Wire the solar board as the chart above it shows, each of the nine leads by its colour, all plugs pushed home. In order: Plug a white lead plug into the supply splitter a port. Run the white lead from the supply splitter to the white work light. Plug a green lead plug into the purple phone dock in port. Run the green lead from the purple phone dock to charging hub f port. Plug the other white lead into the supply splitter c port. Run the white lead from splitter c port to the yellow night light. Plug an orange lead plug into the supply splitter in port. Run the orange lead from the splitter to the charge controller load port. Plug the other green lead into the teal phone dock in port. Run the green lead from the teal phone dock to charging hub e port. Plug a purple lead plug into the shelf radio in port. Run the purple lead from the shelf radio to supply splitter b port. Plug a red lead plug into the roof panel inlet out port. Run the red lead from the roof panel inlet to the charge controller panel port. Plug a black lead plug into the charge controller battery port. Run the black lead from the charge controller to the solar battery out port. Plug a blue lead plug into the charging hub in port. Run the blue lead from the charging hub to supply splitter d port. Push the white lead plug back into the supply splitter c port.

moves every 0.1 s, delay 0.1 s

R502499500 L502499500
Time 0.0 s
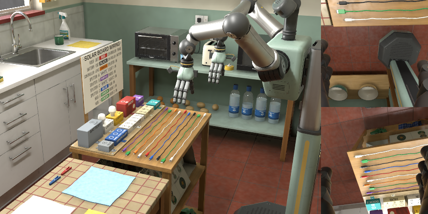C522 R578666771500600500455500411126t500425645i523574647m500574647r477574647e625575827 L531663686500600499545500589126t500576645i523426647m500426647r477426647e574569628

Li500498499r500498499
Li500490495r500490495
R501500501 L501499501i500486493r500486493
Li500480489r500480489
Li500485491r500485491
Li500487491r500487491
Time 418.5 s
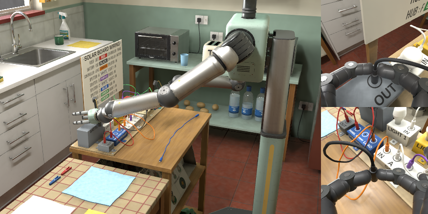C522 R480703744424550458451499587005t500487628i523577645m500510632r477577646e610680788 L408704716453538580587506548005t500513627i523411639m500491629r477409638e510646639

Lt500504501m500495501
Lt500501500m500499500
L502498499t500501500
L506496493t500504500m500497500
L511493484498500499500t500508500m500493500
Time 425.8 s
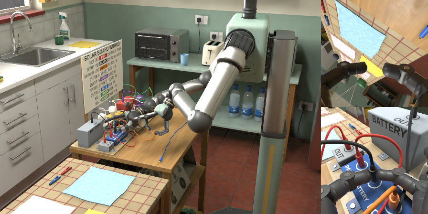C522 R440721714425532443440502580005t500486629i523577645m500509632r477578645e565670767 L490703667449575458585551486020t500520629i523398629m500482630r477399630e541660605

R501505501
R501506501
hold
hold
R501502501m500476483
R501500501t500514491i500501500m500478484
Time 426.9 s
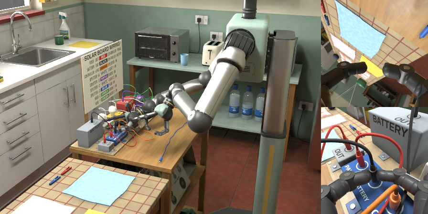C522 R440722713425532442440502580007t500486628i523592637m500511630r477585642e564670767 L490703667449575458585551486020t500520629i523398629m500482630r477399630e541660605

Ri500507494r500521484
Rt500499500i500505496m500501500r500520484
Ri500506495r500517486
R497495506501501501500r500517485
R495491506502501500500i500506495r500517485
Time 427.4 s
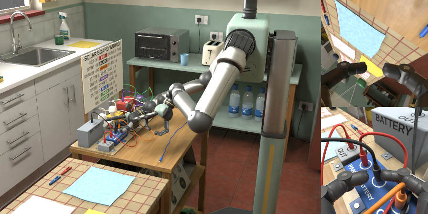C522 R441722712425532442440503580015t500483628i523600632m500515630r477594636e565670766 L490703667449575458585551487020t500520629i523398629m500482630r477399630e541660605

R494491504502500500500i500505495r500516485
R492491502502499501500i500505495r500516485
R492491503503499501500i500507493r500517482
Rr500517482
Rr500517482
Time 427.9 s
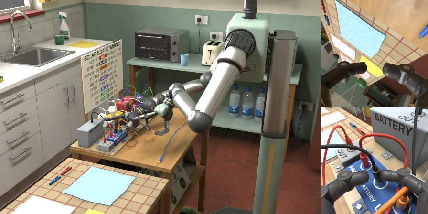C522 R441721711425536444442505581014t500483628i523601631m500515630r477600631e566671766 L490703667449575458585551486020t500520629i523398629m500482630r477399630e541660605

Rm500499501
R493493507i500506493r500516482
R493493507502498504500
Ri500503496
R493493506m500498499
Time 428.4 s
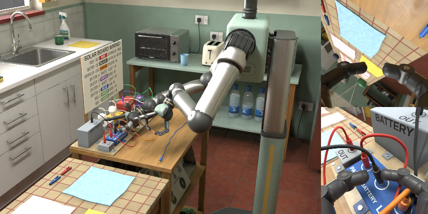C522 R441721711425535444442505581015t500483628i523602630m500516632r477602630e566671765 L490703667449575458585551486020t500520629i523398629m500482630r477399630e541660605

R492493502i500503496r500516482
R491493497t500501501r500509490
Rt500505500i500502498m500499499r500502498
Rr500499501
Rt500501499m500497498r500498502
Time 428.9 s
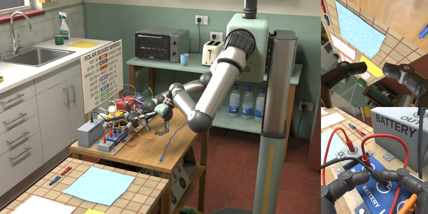C522 R440721710424535445443505582012t500485629i523601631m500515631r477604628e565670764 L490703667449575458585551486020t500520629i523398629m500482630r477399630e541660605

R494493501t500503498i500499500m500491496r500497503
Rt500506496i500497503m500486493r500494505
Rt500507496i500494504m500487493r500492507
Rt500507496i500494504m500490495
Rt500506498i500494504m500493498
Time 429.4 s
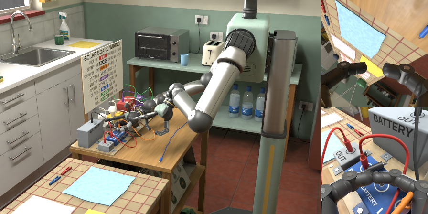C522 R440721710423535447444504583000t500490626i523595636m500504625r477600631e566671764 L490703667449575458585551486020t500520629i523398629m500482630r477399630e541660605

Rt500506498i500493504r500492506
Rt500507497i500493504m500491496r500491507
Rt500507497i500493504m500490495
Rt500507497i500493504
R496496503i500493504r500495503
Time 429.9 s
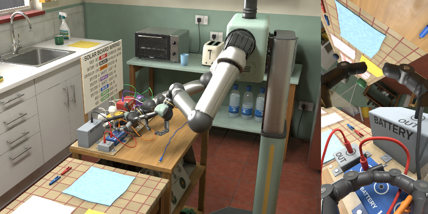C522 R439721710423535446443503582000t500492627i523585641m500504628r477593637e565671764 L490703667449575457585551486020t500520629i523398629m500482630r477399630e541660605

R497497507t500508496i500494503m500489494
R497500506
R497503503r500496502
Rr500495503
R498500501i500499500m500488493r500495502
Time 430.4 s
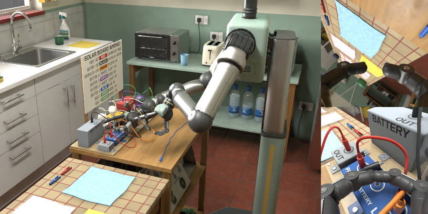C522 R439722712424535445442502582000t500492628i523579645m500505628r477585642e565670765 L490703667449575457585551486020t500520629i523398629m500482630r477399630e541660605

Rr500496502
hold
Rt500508495r500497501
hold
R500496501r500499500
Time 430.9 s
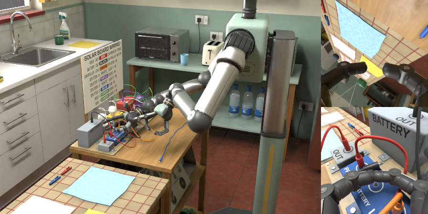C522 R439722712425534444441502581000t500492628i523577645m500504628r477578645e563669765 L490703667449575458585551486020t500520629i523398629m500482630r477399630e541660605

R501487501t500503497i500507497m500494496r500507497 L500500499500501499500
R502475501t500495500i500517491m500505500r500516491e506503508 L498500497501502498500
R504465503t500489502i500519489m500513502r500522486 L498500495502503498500
R505461503500499498500t500489502i500516489m500513502r500520487 L498501494503504497500
R507468502500498492500t500492501i500511492m500510502r500514490 L497502493502504497500
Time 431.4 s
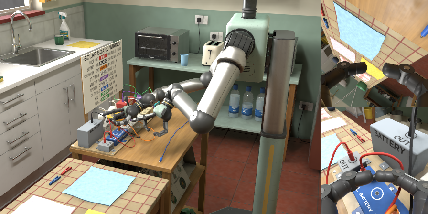C522 R439710712425535444440502580007t500487628i523594636m500511629r477593636e566671768 L488703666450577461586548484020t500520629i523398629m500482630r477399630e543660603

R508477499500496487500i500507494 L497501491501504498500
R509483499500497484500r500502498 L497501489501503498500
R510486498502499483500 L498500488501503499500
R511487497504502484500i500503497r500501499 L499500487500503499500
R511489496506505485500 L499500485500503499500
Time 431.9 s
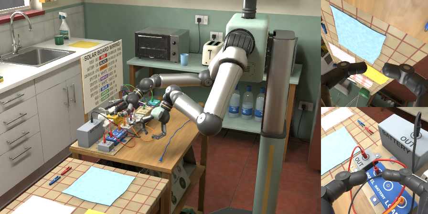C522 R444700712438554443441516579019t500481629i523600632m500518630r477601631e564669771 L486704660451580466587545480020t500520629i523398629m500482630r477399630e550659598

R511494495507507486500r500503497 L500500484500503499500
R510496495507509488500 L500500483499503499500
R510499494507511490500e496497490 L500499483499503499500
R510501494507513491500e497498491 L500499483
R510503494507514492500 L501499483499502500500
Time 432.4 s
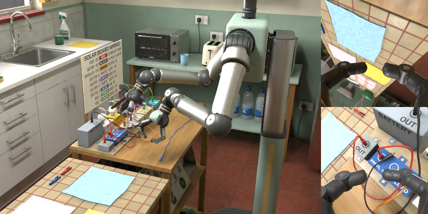C522 R449699709445574461460517590020t500480629i523600631m500518630r477601631e561667766 L486705651451581468587543475020t500520629i523398629m500482630r477399630e558657592

R509505494506514494500 L502498484499502500500
R509507493506515495500 L503498485500502500500
R509508493506515495500 L503498487500502500500
R509509493505515496500 L503497489500502500500
R509512493505516496500 L503497490501502500500
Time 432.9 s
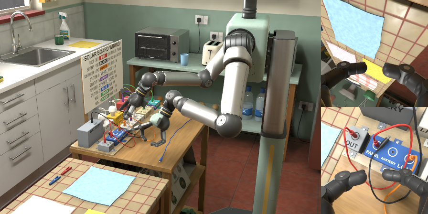C522 R453703706446582483485510598020t500480629i523600631m500518630r477601631e560667762 L486704643450581470586542471020t500520629i523398629m500482631r477399630e567656587

R508514492505516496500 L504497492
R508515491505515497500 L504497494501501500500
R507514492505512498500 L502497495
R506511495503509498500 L503498496500501500500
R504505497501505499500
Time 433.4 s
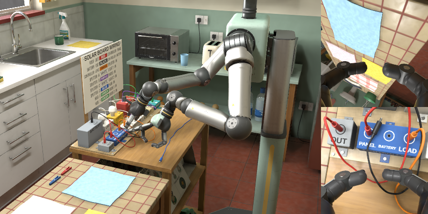C522 R457711702450586507515500599020t500480629i523600631m500518630r477601631e555663757 L487703638450582473585542470020t500520629i523398629m500482631r477399630e576658588

hold
hold
R501499501
L501499500
hold
hold
